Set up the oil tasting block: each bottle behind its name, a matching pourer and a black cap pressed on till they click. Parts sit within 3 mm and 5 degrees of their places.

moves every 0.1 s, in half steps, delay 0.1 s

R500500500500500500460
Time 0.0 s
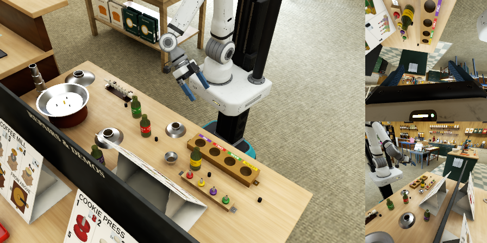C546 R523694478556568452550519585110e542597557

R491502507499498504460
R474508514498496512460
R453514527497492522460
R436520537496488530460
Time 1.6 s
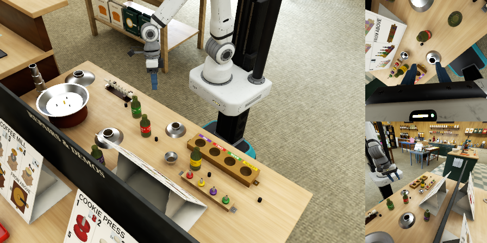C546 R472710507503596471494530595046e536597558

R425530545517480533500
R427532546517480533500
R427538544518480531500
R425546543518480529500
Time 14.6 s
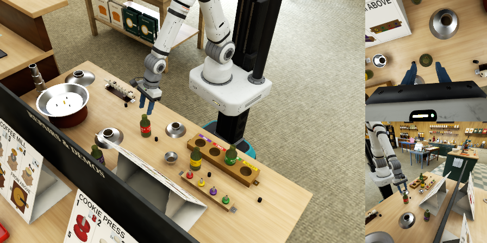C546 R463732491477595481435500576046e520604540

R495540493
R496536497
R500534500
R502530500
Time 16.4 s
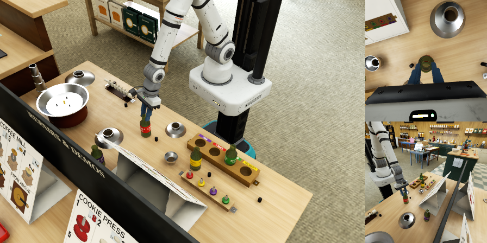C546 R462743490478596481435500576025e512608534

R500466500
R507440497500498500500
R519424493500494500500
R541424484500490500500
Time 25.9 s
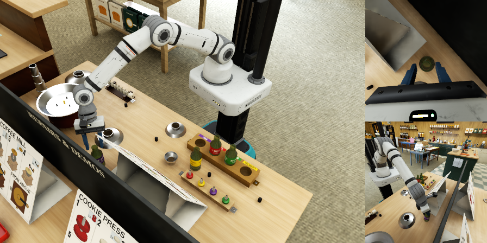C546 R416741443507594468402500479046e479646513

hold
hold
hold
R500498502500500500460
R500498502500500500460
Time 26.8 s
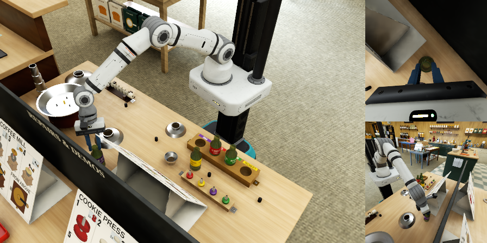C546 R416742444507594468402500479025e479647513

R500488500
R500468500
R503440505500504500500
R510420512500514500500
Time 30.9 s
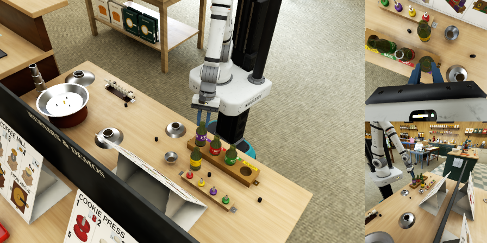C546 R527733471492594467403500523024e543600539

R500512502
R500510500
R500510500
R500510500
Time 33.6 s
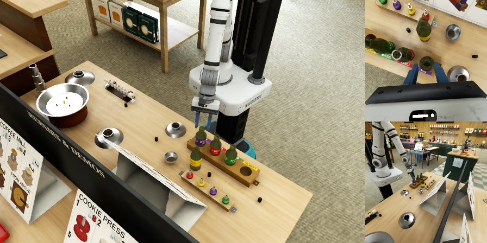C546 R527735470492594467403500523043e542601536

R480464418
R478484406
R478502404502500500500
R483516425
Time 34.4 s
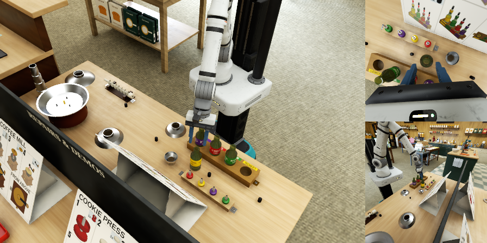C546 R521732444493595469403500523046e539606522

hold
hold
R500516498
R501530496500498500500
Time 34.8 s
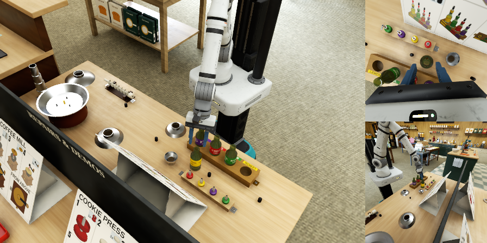C546 R521732444493595469403500523046e539607521

R501540496
R498536498
R500534500
R500530500
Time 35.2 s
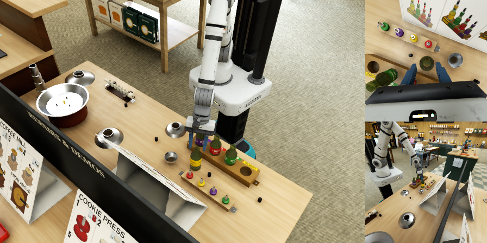C546 R521739443493595469402500522046e537609516

R500518500
R500506502
hold
hold
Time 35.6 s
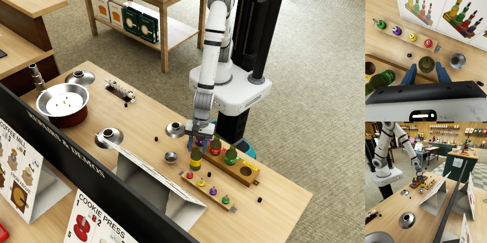C546 R521743443493595469402500522046e537611513

hold
R500500500500500500460
R500500500500500500460
R500500500500500500460
R500500500500500500466
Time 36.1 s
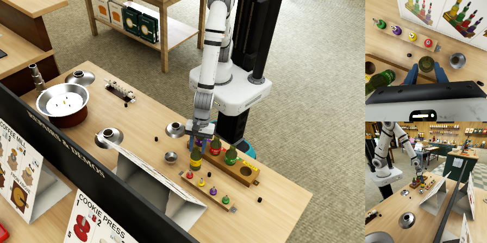C546 R521743443493595469402500522034e537611513

hold
hold
R500488500
R500466500
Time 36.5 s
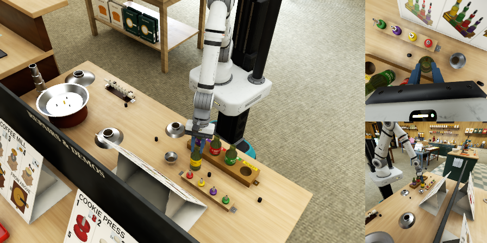C546 R521743443493595469402500522025e537611513

R505440493
R511422483500496500500
R525420467500492500500
R542430452500488500500
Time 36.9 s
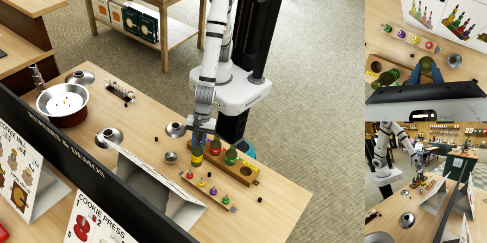C546 R522733442493595469402500521025e539607519

R563448441500484500500
R582466439500482500500
R595480447498480500500
R605494461498478500500
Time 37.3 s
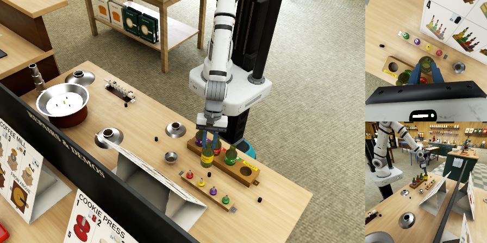C546 R534722432496595469401500511025e544607520

R610504478500476500500
R612514496500476500500
R607520512500476498500
R599528527500478498500
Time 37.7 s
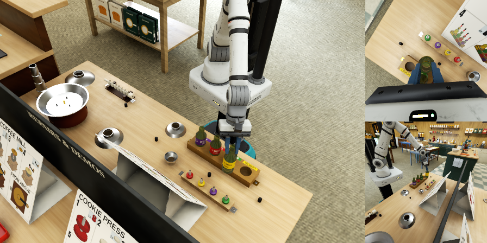C546 R556722426501595468400499496025e551608517

R579532528500482498500
R553534526500488500500
R528526516
R511514508500498500500
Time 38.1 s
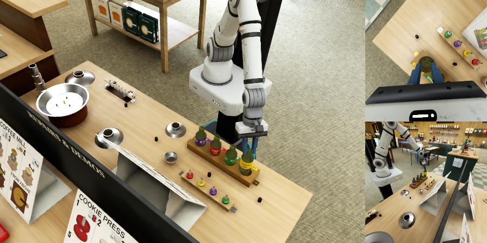C546 R572728431505595469401500483025e557609516

hold
hold
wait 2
R502502502
R503506505
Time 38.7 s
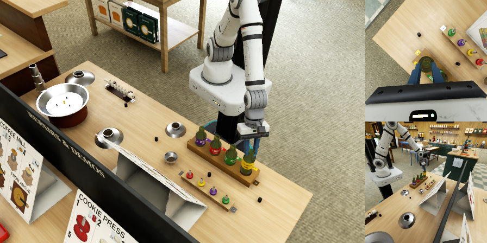C546 R573730432505595469402500482025e558610515

R505510507
R503510505
R502510502
R500510500
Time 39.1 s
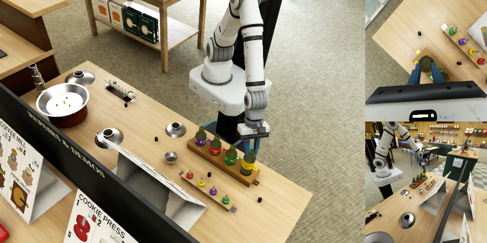C546 R574732433505595469402500482025e558610515

R500512502
R500512502
R500512500
R500510500
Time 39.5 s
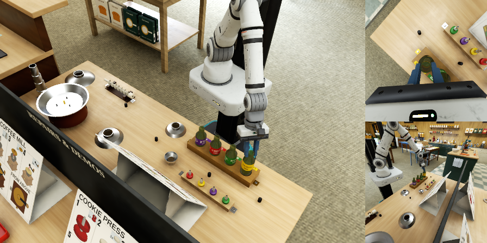C546 R574735433505595469402500482025e558611513

R500512500
R500510500
R500510500
R500510500
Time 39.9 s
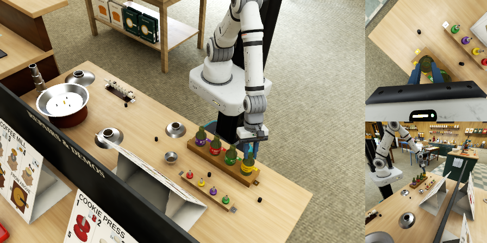C546 R574737433505595469402500482025e559612511

R500512500
R500512500
R500512502
R500510502
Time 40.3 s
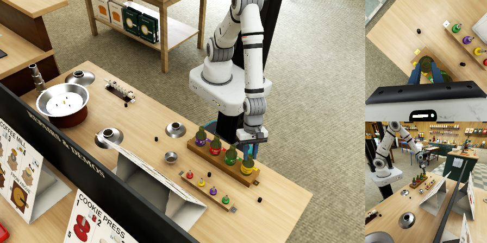C546 R574740433505595469402500482025e559613510

R500510500
R500510500
R500500500
hold
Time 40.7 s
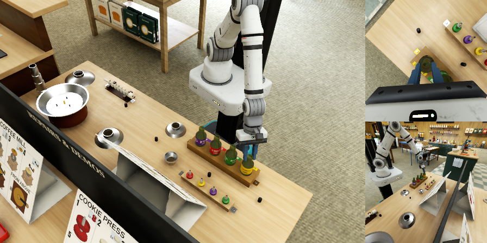C546 R574741433506595468402500482025e559614509

hold
hold
hold
hold
R500500500500500500510
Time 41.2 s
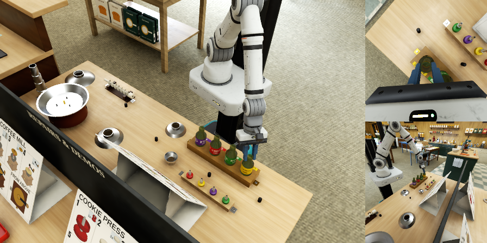C546 R574741433505595469402500482025e559613509

R500500500500500500509
hold
hold
R500496500
R500476500
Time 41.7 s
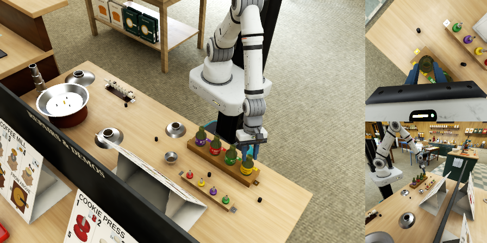C546 R574741433505595469402500482034e559613509

R499454496
R490442484500502500500
R478446468498504500496
R460472445498508500500
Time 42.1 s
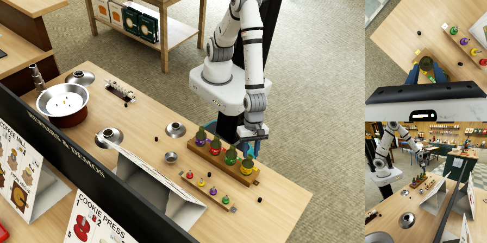C546 R574733432505595468402500483034e558611513

R446500427498512500500
R440528416500514500500
R438544414500514500500
R439554418498512500500
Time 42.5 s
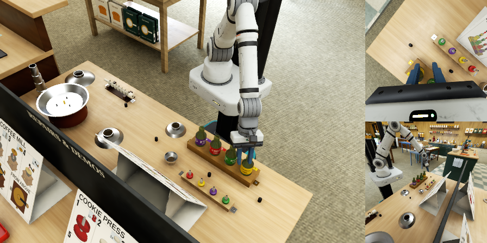C546 R564732419503594467401500490030e554615507

R445564423498510500500
R453572434498508500500
R461578448498508500500
R476572470
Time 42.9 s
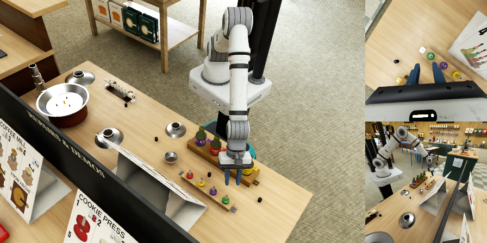C546 R553744403501594467400501497030e550627492

R492560489498502502500
R500546498
R502538500
R500522500
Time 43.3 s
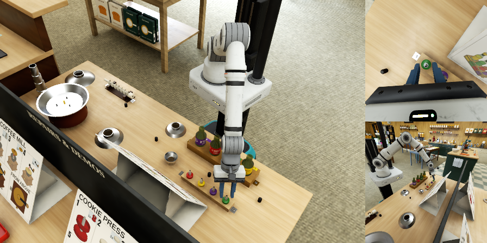C546 R550756399500594466400500499030e549636485

hold
hold
hold
hold
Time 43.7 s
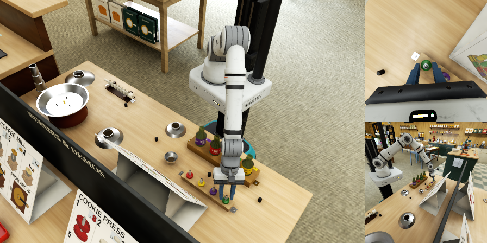C546 R550759399500594466400500499030e549637483

R500500500500500500470
hold
hold
hold
hold
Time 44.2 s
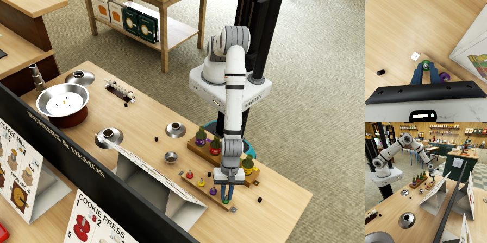C546 R550759399500594466400500499013e549637483

hold
R500488500
R500466500
R503438508
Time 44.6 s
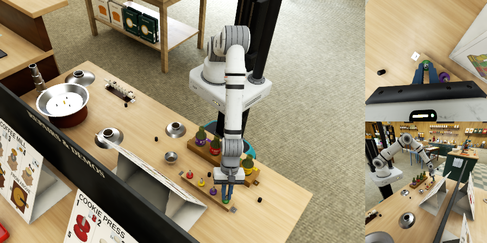C546 R550758399500594466400500499011e549637484

R504418525
R509408546500498500500
R512412569
R516422583500496500500
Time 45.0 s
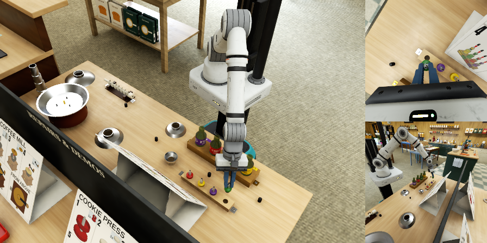C546 R551742406500594466400500498011e549627492

R519432592
R520440598500496500500
R521448602502496500500
R521456604502494500500
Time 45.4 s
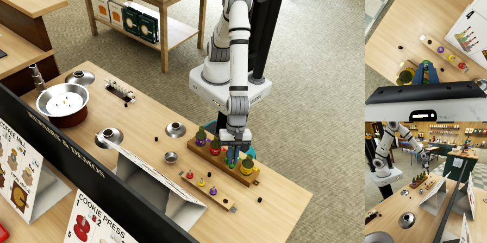C546 R555729424501594465400500496011e551612510

R519466602502494498500
R515484587502494498500
R511504560
R507514531
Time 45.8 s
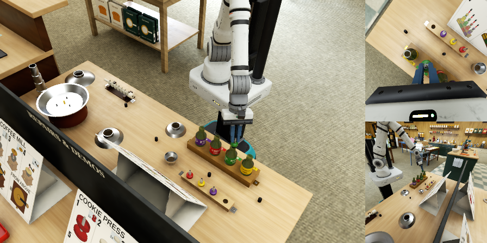C546 R558723443503594465400500492011e551603528

R504510513
hold
hold
hold
R498500500
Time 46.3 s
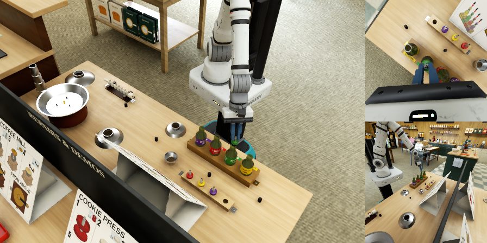C546 R559725446503594466400500492011e552603529

R498504502
R496508501
R498510502
R498512502
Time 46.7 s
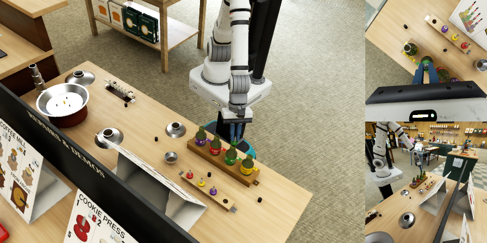C546 R558726446503594466400501492011e551603529

R500512502
R500512500
R500512500
R500512500
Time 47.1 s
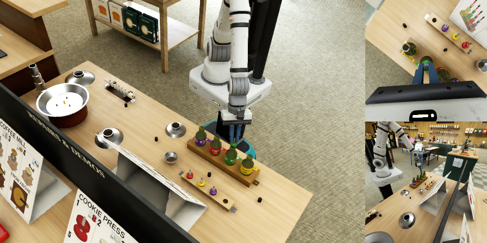C546 R558728446503594466400500492011e551604527

R500512500
R500512500
R500512500
R500512500
